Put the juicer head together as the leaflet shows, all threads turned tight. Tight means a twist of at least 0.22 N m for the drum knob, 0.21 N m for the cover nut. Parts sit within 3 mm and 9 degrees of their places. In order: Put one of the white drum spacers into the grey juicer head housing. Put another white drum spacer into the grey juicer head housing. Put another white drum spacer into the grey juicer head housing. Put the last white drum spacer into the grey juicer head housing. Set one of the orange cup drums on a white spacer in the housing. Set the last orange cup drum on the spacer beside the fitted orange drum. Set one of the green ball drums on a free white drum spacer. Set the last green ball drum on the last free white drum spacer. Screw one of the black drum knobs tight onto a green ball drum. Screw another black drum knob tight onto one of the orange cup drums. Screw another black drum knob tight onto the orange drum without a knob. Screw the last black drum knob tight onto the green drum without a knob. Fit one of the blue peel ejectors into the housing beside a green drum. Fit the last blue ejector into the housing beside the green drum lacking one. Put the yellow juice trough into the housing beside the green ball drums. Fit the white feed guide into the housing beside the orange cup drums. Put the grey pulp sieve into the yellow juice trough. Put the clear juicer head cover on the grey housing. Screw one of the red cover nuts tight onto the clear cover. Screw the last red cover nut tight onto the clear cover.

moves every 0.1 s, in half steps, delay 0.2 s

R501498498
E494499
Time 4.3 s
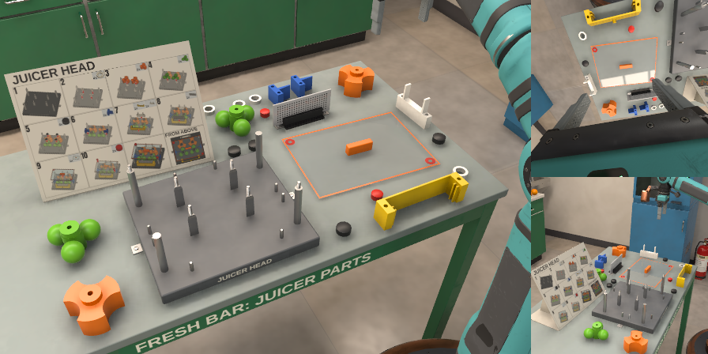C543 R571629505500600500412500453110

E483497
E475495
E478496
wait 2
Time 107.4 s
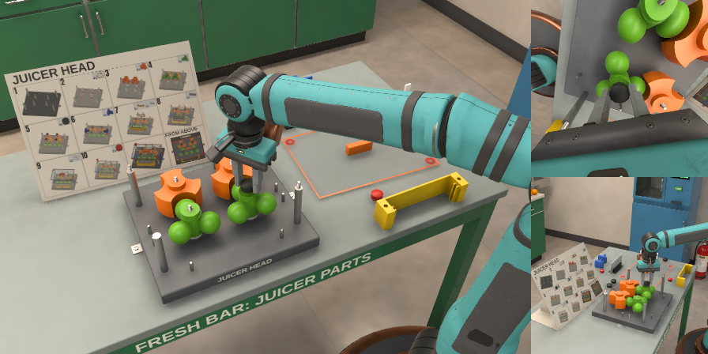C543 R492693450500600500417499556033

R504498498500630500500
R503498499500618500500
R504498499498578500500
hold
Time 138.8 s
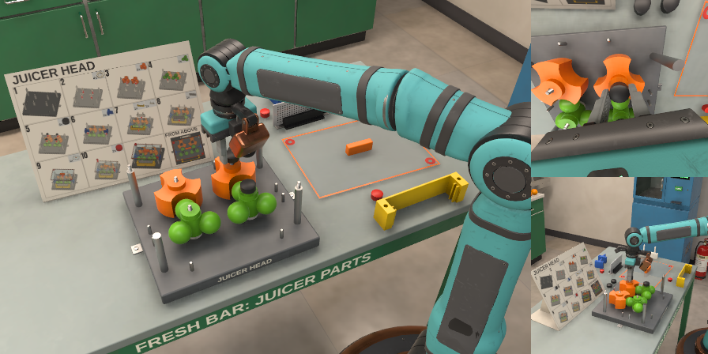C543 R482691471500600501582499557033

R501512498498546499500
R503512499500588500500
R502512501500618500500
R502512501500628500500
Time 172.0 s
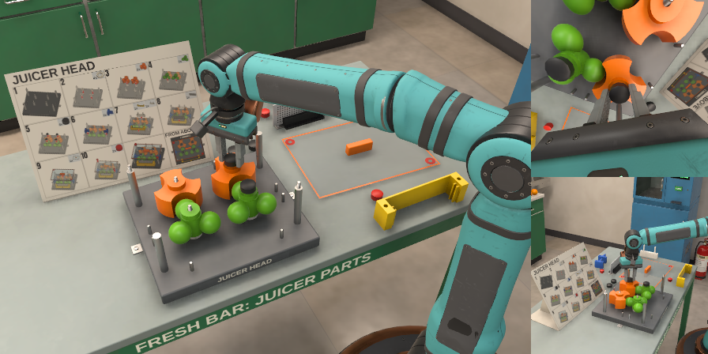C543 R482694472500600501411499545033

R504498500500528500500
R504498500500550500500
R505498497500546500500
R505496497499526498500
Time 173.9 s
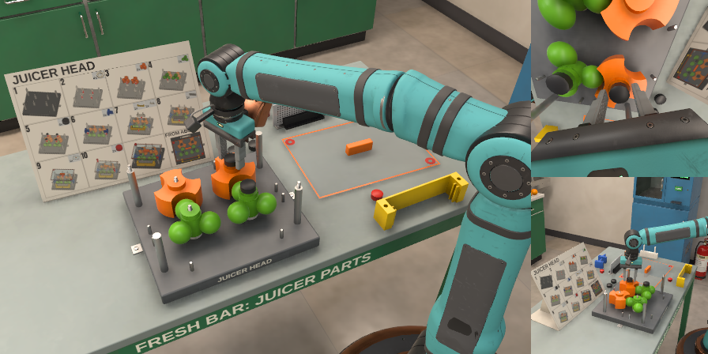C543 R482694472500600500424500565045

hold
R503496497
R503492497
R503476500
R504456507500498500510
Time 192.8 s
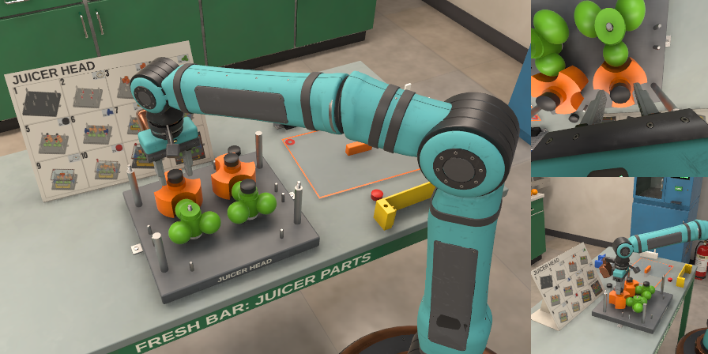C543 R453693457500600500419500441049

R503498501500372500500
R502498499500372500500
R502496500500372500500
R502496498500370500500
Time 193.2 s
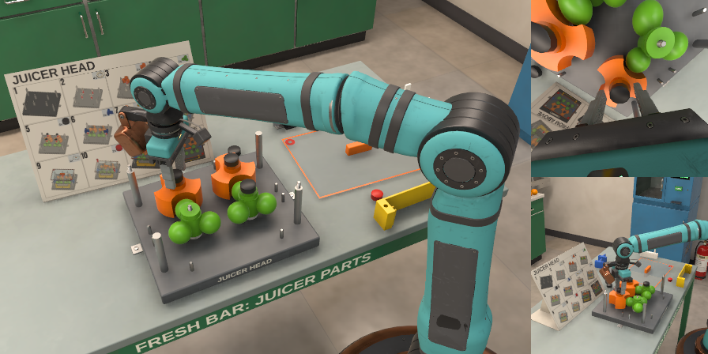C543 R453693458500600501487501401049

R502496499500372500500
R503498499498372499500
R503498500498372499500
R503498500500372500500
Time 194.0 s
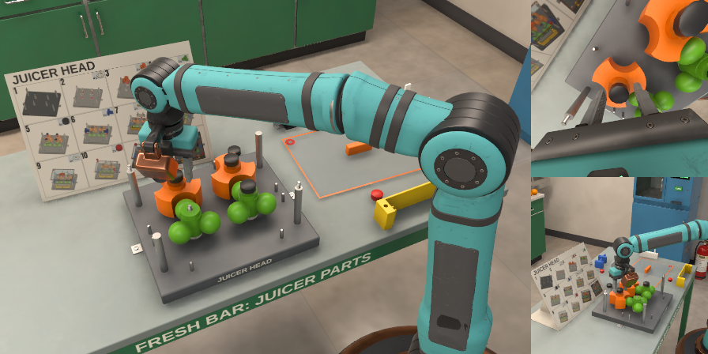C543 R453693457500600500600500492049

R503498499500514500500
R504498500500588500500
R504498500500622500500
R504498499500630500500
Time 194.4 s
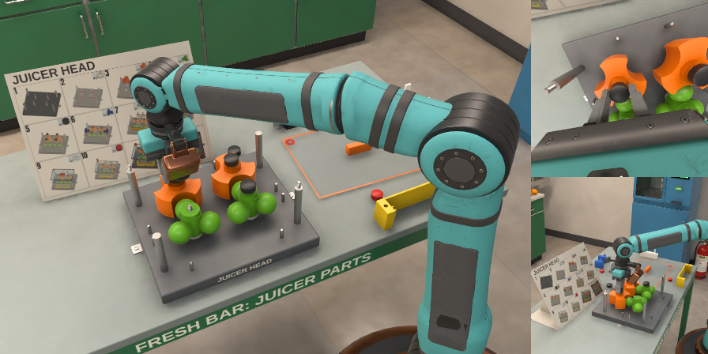C543 R453693457500600500592500539033

R504498500500632500500
R504498499500632500500
R504498500501632502500
R504498499501632502500
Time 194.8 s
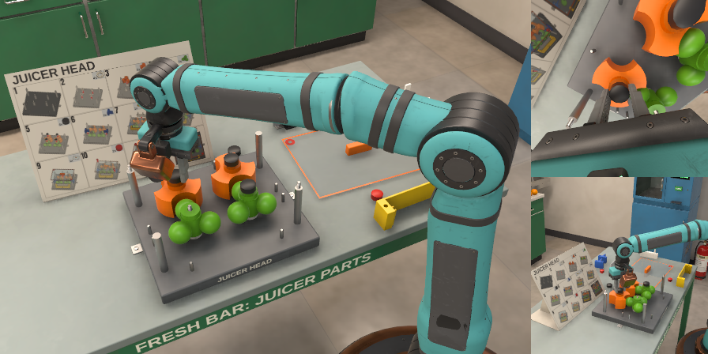C543 R453693457500600500593500463033

R506498500501632501500
R506498499502632501500
R504498500500630500500
R506498499500630500500
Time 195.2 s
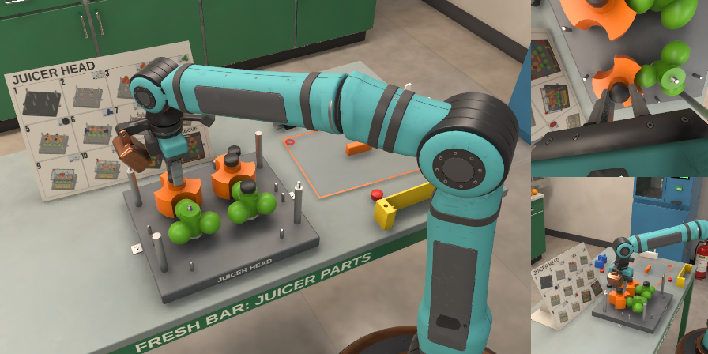C543 R453693457500600500537500407033

R506498500502630500500
R506498499500632500500
R506498499500632500500
R506498498500632500500
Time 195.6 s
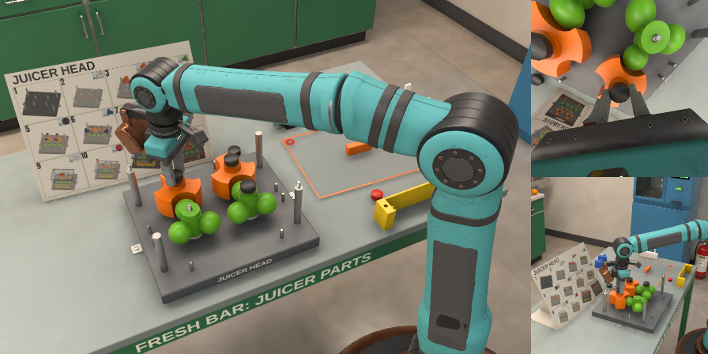C543 R453693458500600500458500409033

R506498500500632500500
R505498499500632500500
R504498499500630500500
R504498498500630500500
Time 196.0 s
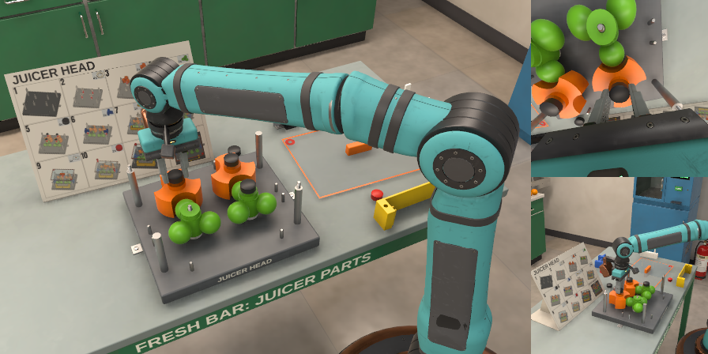C543 R453693458500600500405500469033

R504498498500630500500
R504498499500632500500
R504498500500632500500
R504498499500632500500
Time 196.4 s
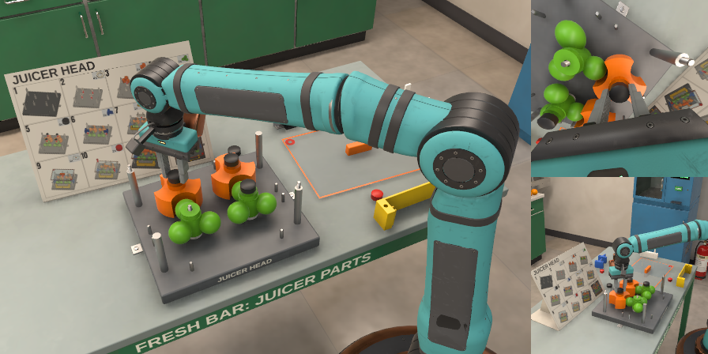C543 R453693458500600500412500547033

R504498498500632500500
R504498500500618500500
R504498499500576500500
R504498498500536500500
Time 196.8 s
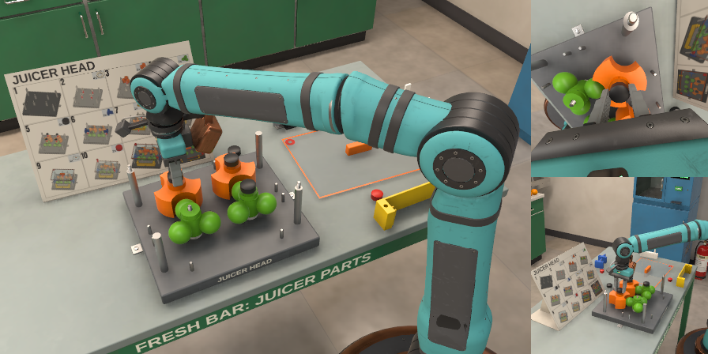C543 R453693458500600500474500597033

hold
hold
hold
R504498500500456500516
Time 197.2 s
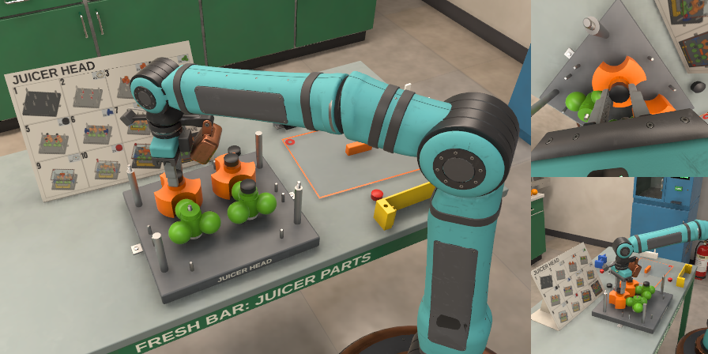C543 R453693457500600500508500600033

R504498500500410500500
R504498500500378500500
R502496498500372500500
R503496499502372501500
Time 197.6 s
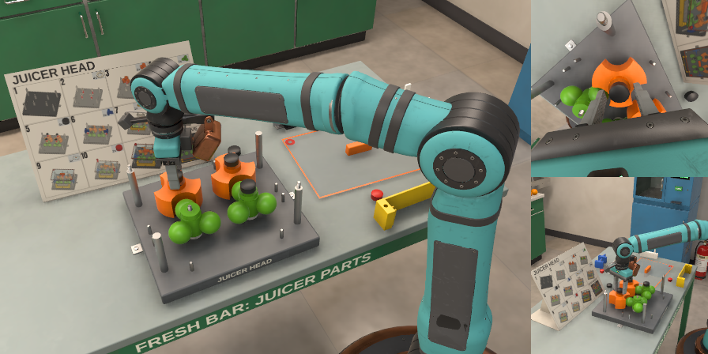C543 R453693458500600500484500599049

R503496499502372501500
R503498500500372500500
R502498499500372500500
R502498499500372500500
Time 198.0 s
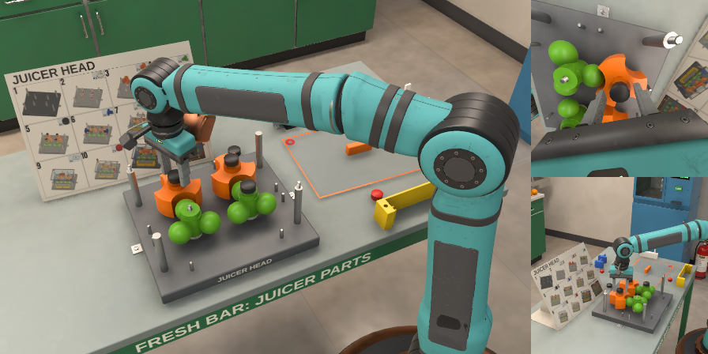C543 R453693458500600500417500556049

R504496497500372500500
R504496498500370500500
R502498498500370500500
R502498501500372500500
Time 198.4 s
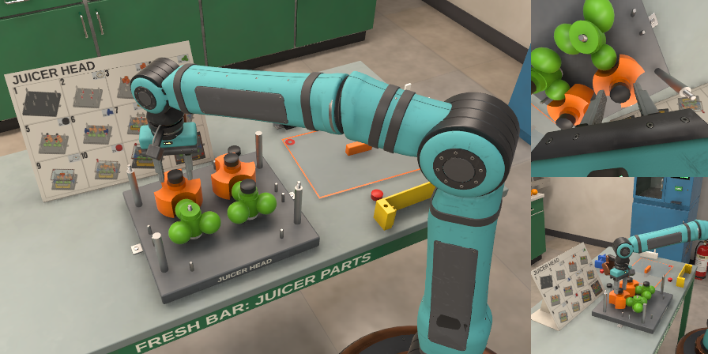C543 R453693457500600500402500479049

R503498500500372500500
R503496500500372500500
R503496498500372500500
R502496499500372500500
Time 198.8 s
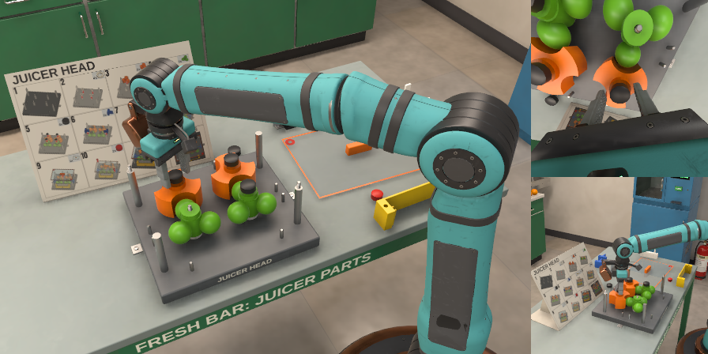C543 R453693458501600500449501414049

R502498500500372500500
R502498500500370500500
R502498499500370500500
R503496499498372499500
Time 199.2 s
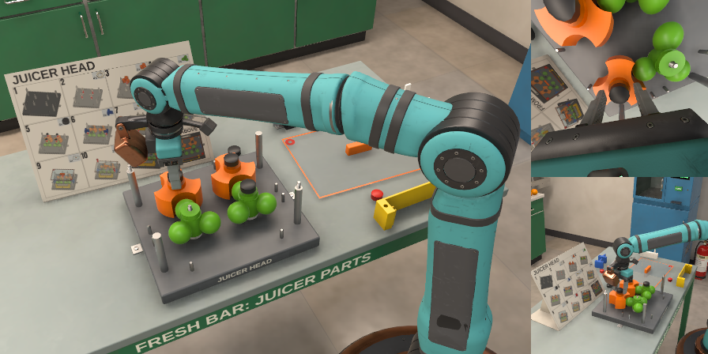C543 R453693457500600501527501404049

R503496500498372499500
R503498500500372500500
R502498499500372500500
R504496499500372500500
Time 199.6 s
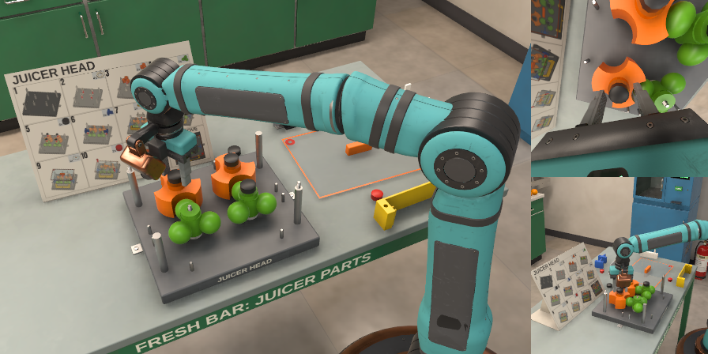C543 R453693458500600500589500454049

R502496500500372498478
R502498498500428500500
R503498499500514500500
R504498500500590500500
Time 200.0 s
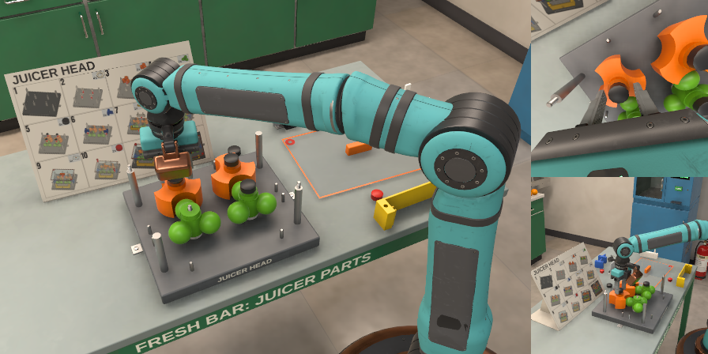C543 R453693458500600500595500533049

R504498500500622500500
R504498499500630500500
R504498500500632500500
R504498499500632500500
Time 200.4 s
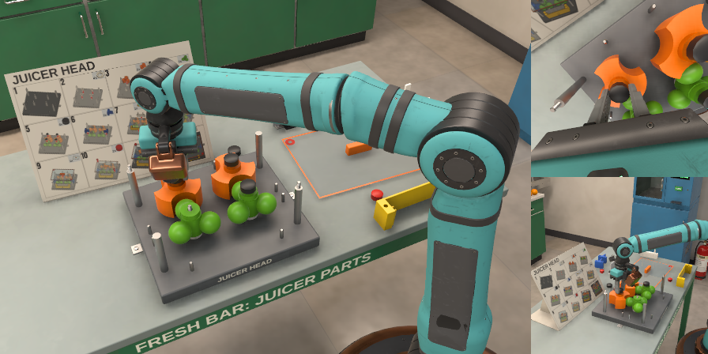C543 R453693457500600500600500503033

R504498500500632500500
R504498499501632502500
R506498500501632501500
R506498499502630501500
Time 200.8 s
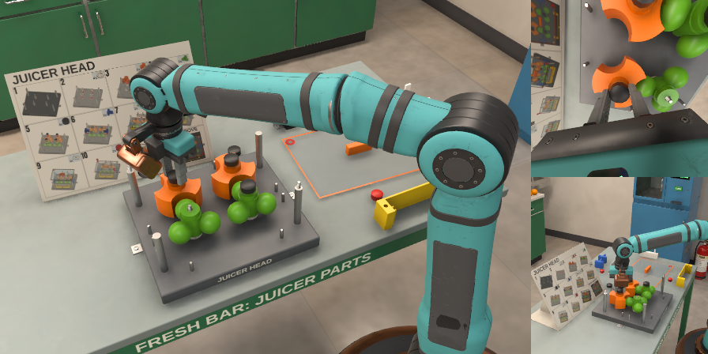C543 R453693457500600500571500429033

R504498500500630500500
R506498499500632500500
R506498500500632500500
R506498499500632502500
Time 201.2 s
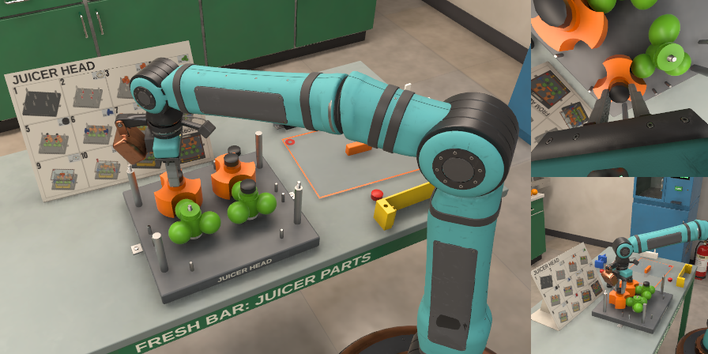C543 R453693457500600500497500400033

R506498499501630502500
R504498499500632500500
R506498500500632500500
R505498499500632500500
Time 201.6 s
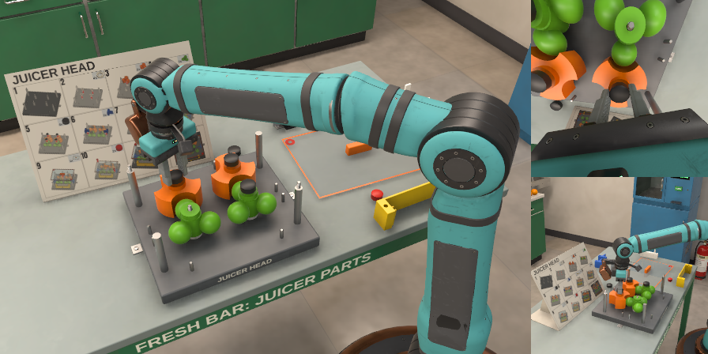C543 R453693458500600501425500434033

R504498499500630500500
R504498498500630500500
R504498500500632500500
R504498499500632500500
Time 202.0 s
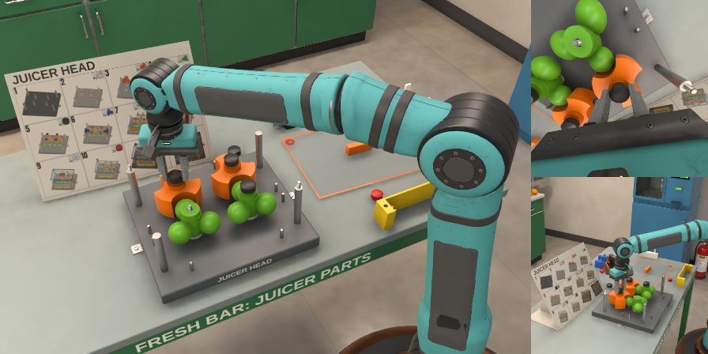C543 R453693458500600501400500509033

R504498500501632502500
R504498499501630502500
R506498499502630501500
R504498500500618500500
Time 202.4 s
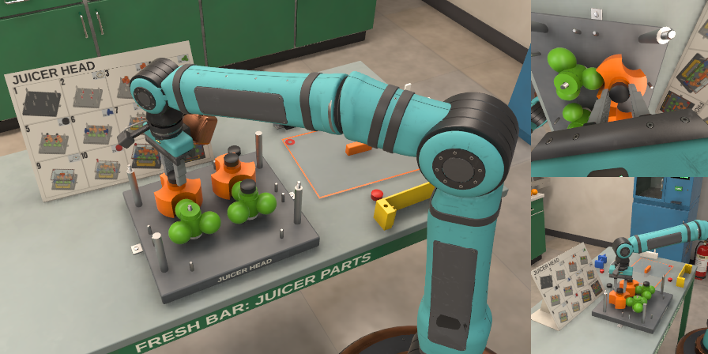C543 R453693458500600500438500579033

R504498499500578500500
hold
R504498500500510500500
hold
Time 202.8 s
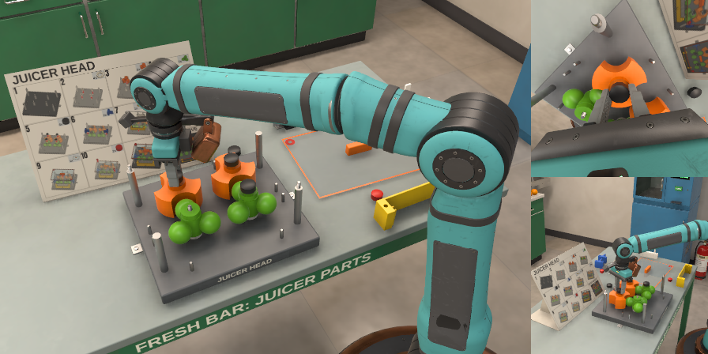C543 R453693457500600500504500600033

hold
R504498500500456500516
R504498500500412500500
R504498498502380500500
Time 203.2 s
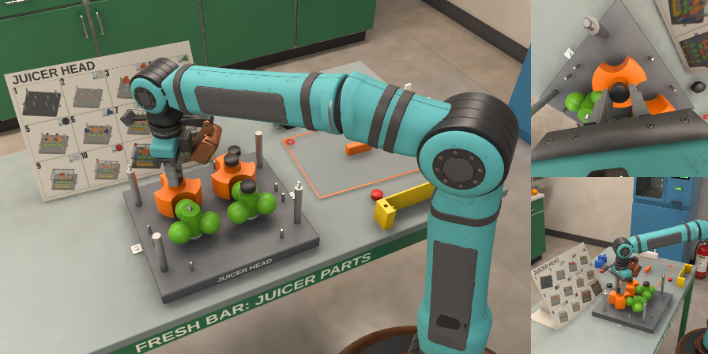C543 R453693457500600500507500600033

R502498498502372500500
R503496499500370500500
R503496499500372500500
R503498500500372500500
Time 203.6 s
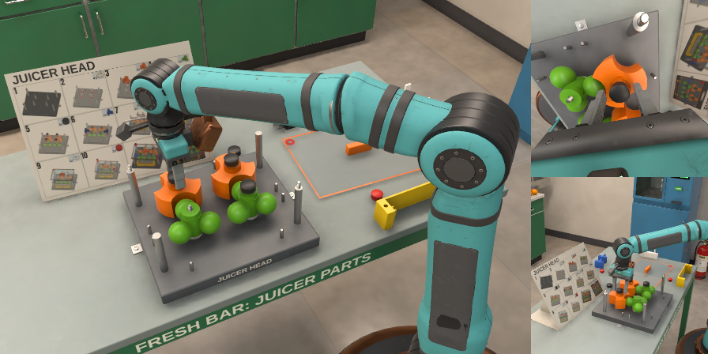C543 R453693457500600500446500584049

R503498498500372500500
R502498499500372500500
R502496500500372500500
R502496500500372500500
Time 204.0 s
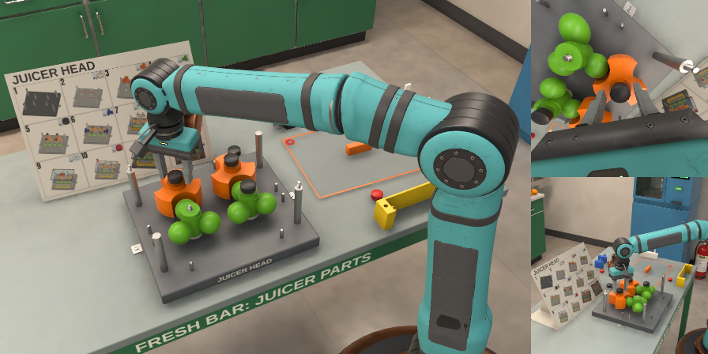C543 R453693458500600500402500519049

R502496498500370500500
R503498499500370500500
R503498500500372500500
R504498499500372500500
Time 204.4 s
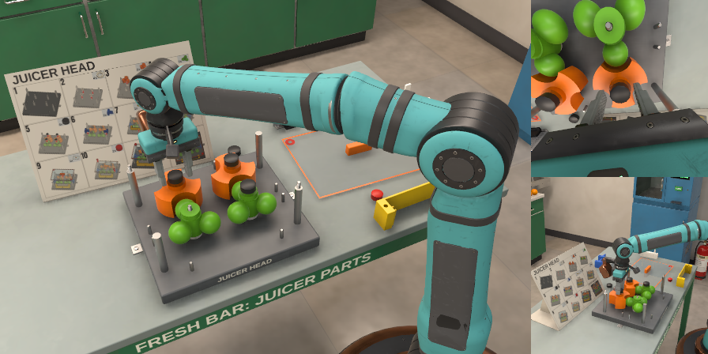C543 R453693458501600500419501442049

R503496498500372500500
R504496499500372500500
R502496500500372500500
R502498500498372500500
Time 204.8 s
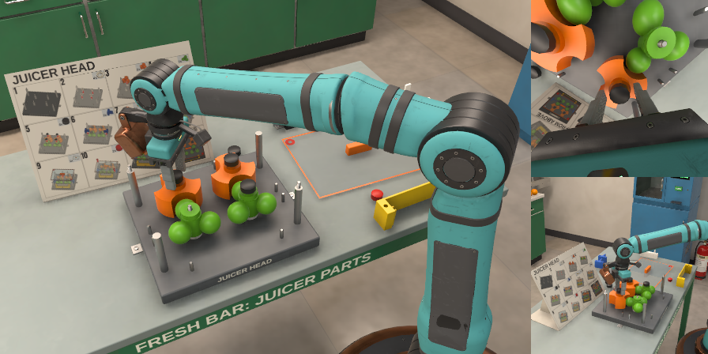C543 R453693457500600501487501401049

R502498501498370499500
R503498499500370500500
R503496500500372500500
R502496499500372500500
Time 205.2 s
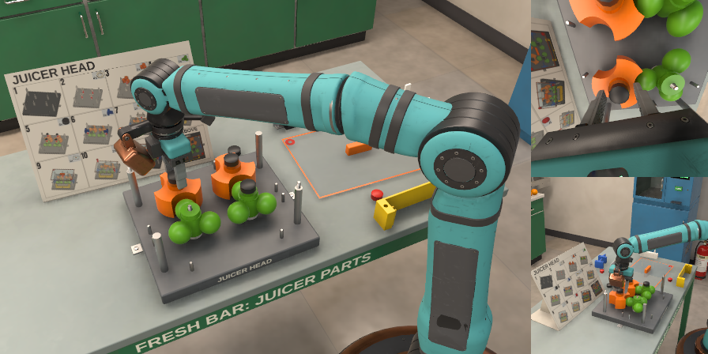C543 R453693457500600500563500422049

R502496499500372500500
R502498499500372500500
R504498500500372498478
R502498500500428498500
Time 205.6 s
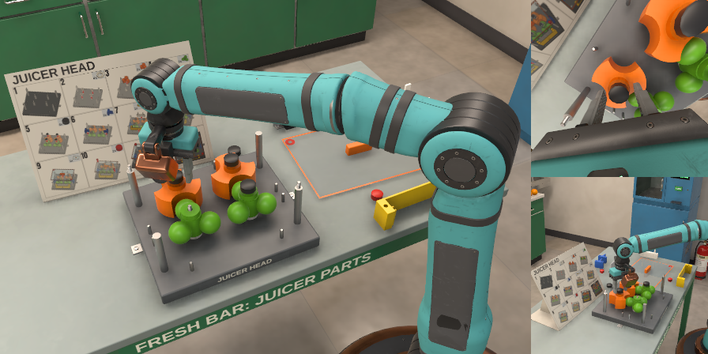C543 R453693458500600500600500493049

R503498499500516500500
R504498500500590500500
R504498500500622500500
R504498499500630500500
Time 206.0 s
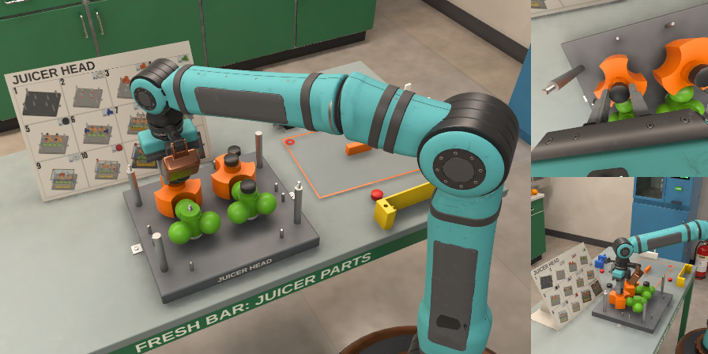C543 R453693457500600500592500539033

R504498500500632500500
R504498499500632500500
R504498500501632502500
R504498499501632502500
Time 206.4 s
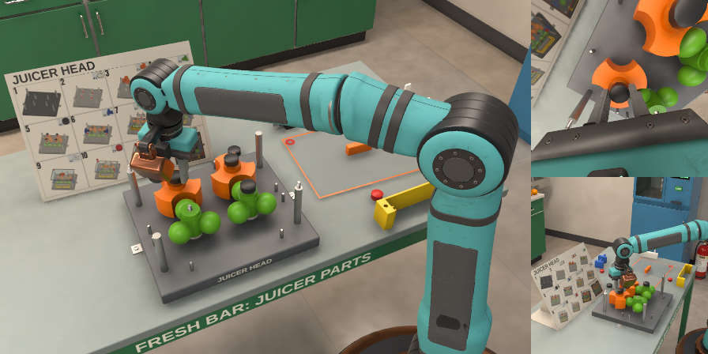C543 R453693457500600500593500463033

R506498500501632501500
R506498499500632500500
R506498500500632500500
R506498499500630500500
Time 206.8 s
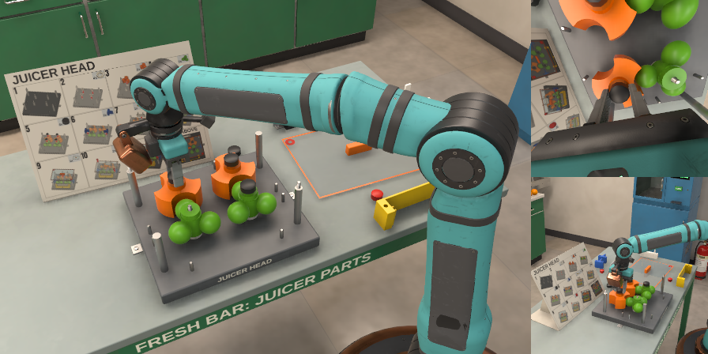C543 R453693457500600500536500407033

R506498500500630500500
R506498499500632500500
R506498499500632500500
R506498498500626500500
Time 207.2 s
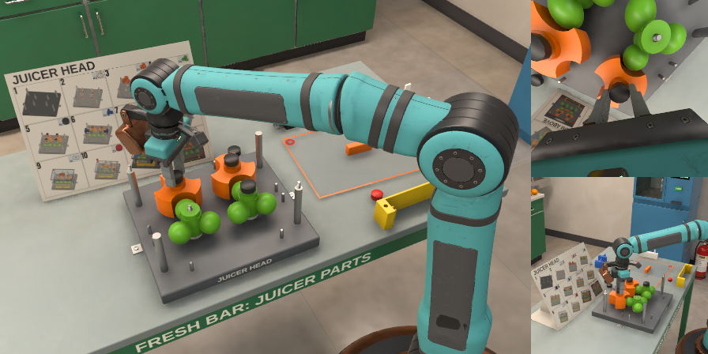C543 R453693458500600500458500409033

R506498500500614500500
R505498499500598500500
R505498498500584500500
R504498499500570500500
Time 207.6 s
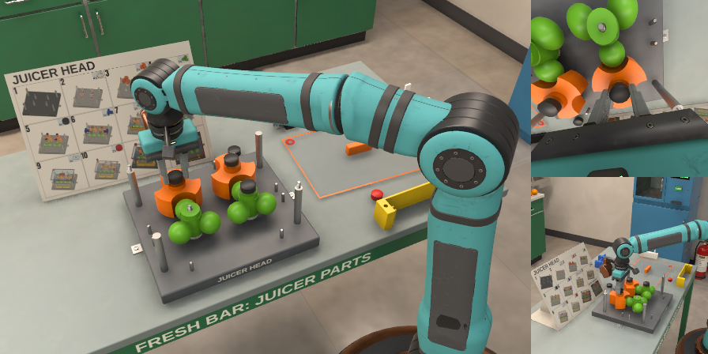C543 R453693458500600500406500465033

R504498500500556500500
R504498502500538500500
R504498502500522498500
hold
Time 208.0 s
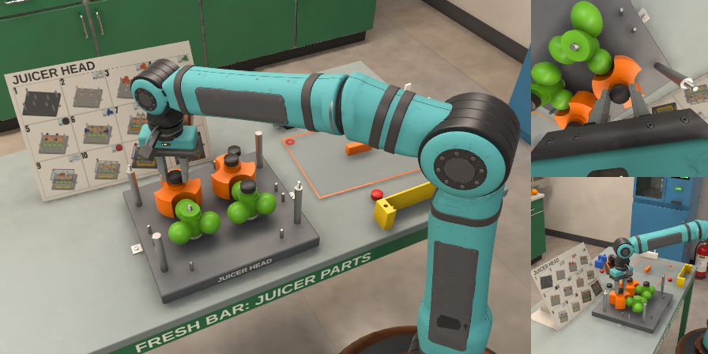C543 R453693457500600500400500509033

hold
R502498500500500500500
hold
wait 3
R504498499500502500512
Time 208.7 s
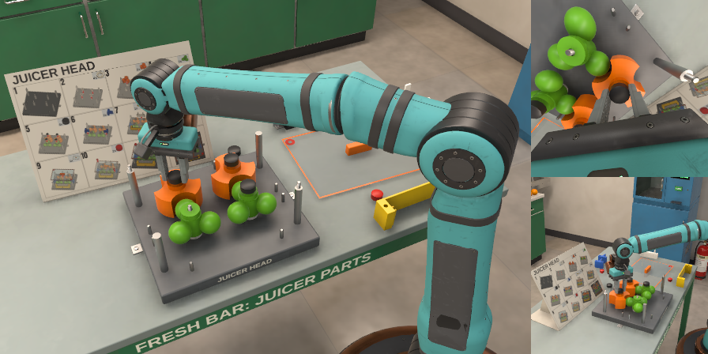C543 R453693457500600500401500517033

hold
R504496501502504500500
R504496499
R504496499
hold
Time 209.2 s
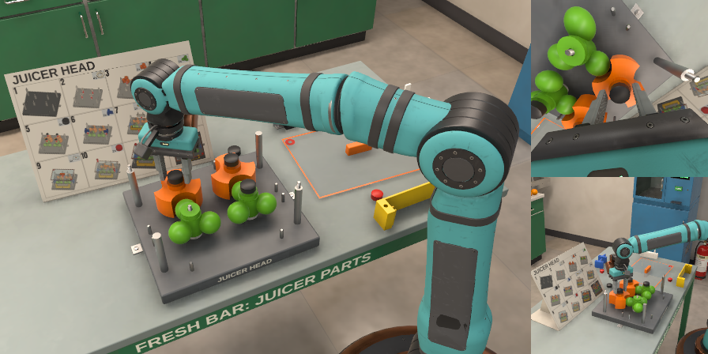C543 R453694458500600500402500518045

R502494500
R502492500
R504480501
R507464503
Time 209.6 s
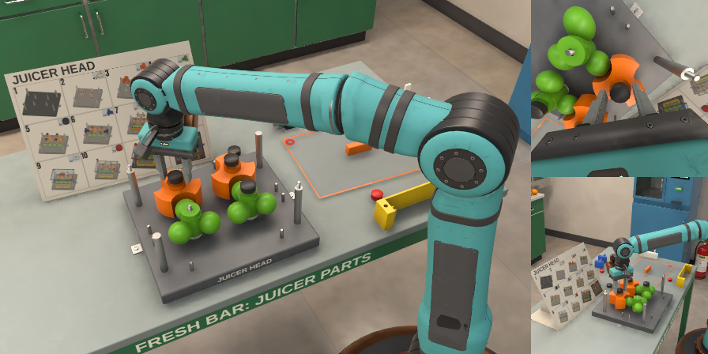C543 R453693458500600501402500519045

R511448514500498500514
R520440533500494500500
R533450557500490500500
R546468579500486500500
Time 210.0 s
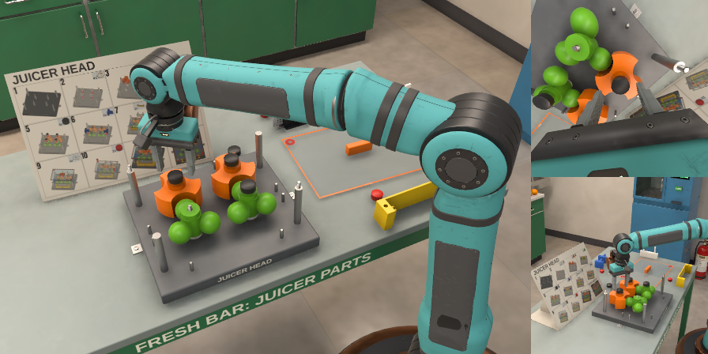C543 R454687459500600501402500518059

R555492595500482500500
R560514605500480500500
R561532608500480500500
R559546606500480500500
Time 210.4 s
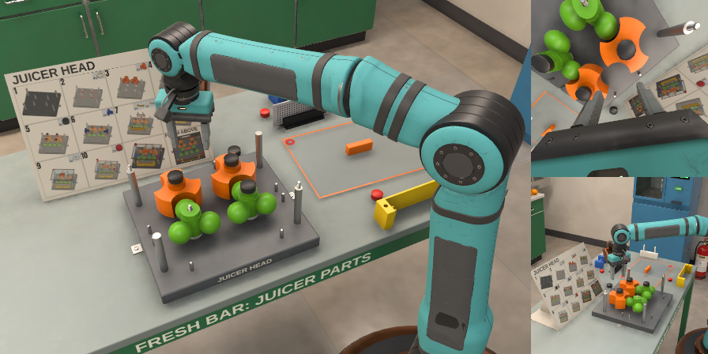C543 R462682474500600500400500508059

R556560602500480500500
R552570596502480500500
R550578589502482500500
R545582579502486500500
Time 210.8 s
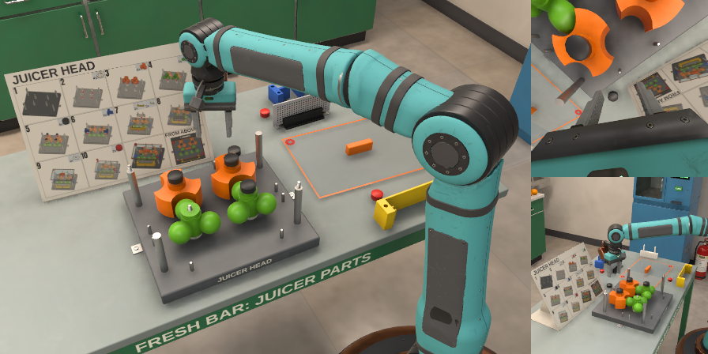C543 R472691493500600499400500496059

R539582564502488500500
R527574545
R519554529502494500500
R510532514
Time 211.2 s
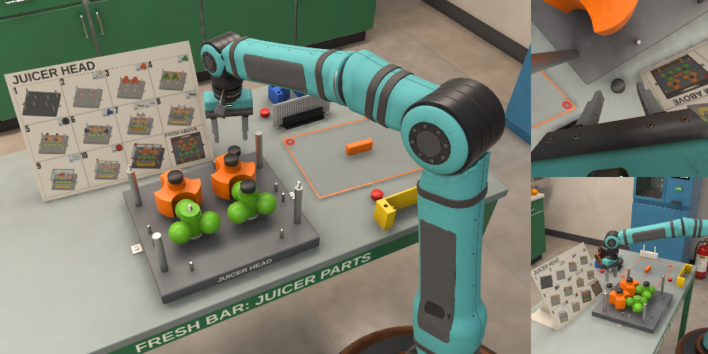C543 R480707507500600500401500486059

R507516507
R504504501500500500500
hold
hold
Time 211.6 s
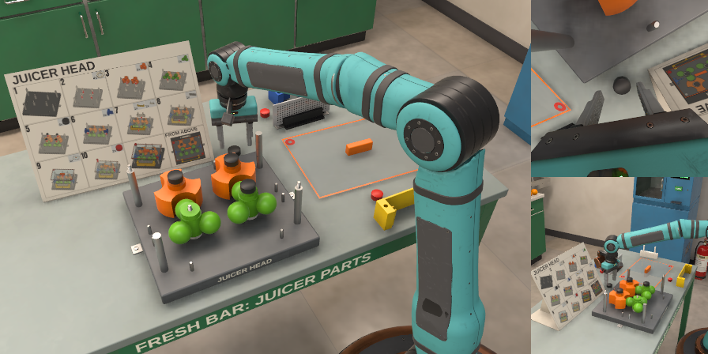C543 R481713510500600500401500485059

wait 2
R500508498500502500500
R498520498
R498528498
R500526498
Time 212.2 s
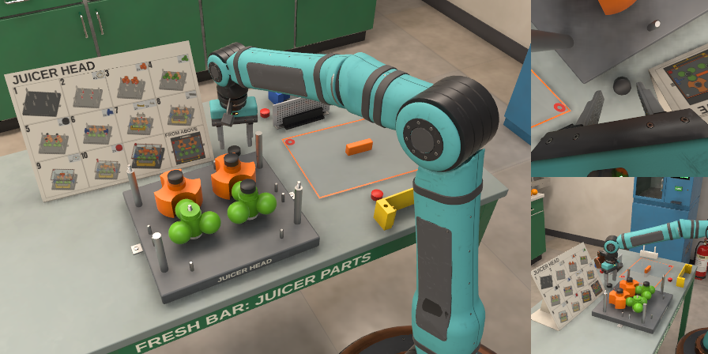C543 R481714510500600500401500485059

R502518498
R502510498500500500460
R502504500500500500460
R502500500500500500468
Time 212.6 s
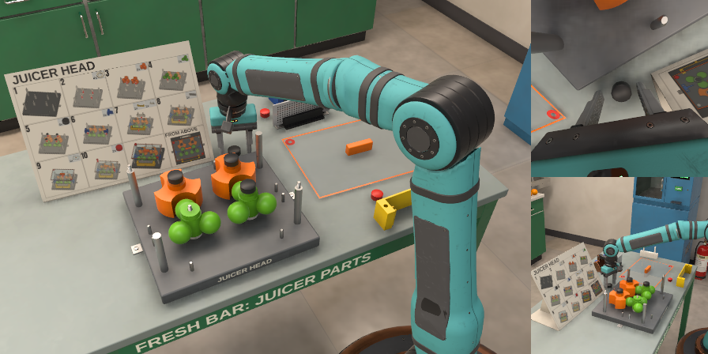C543 R481719510500600500401500485058

hold
hold
R502494498
R502486498
R501466494500494500500
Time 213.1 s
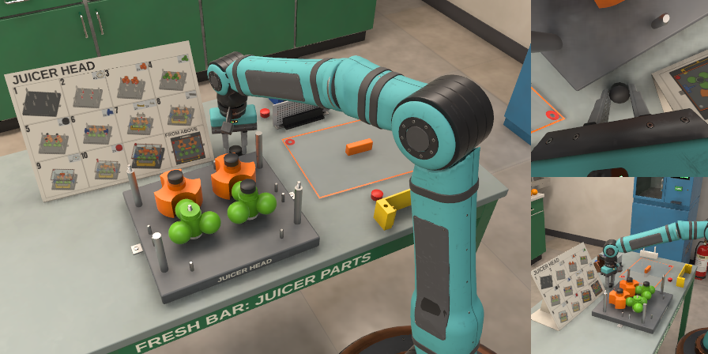C543 R481719510500600500401500485032

R499442492500488500500
R498410486500482500500
R499390484500476500500
R497382477500466500500
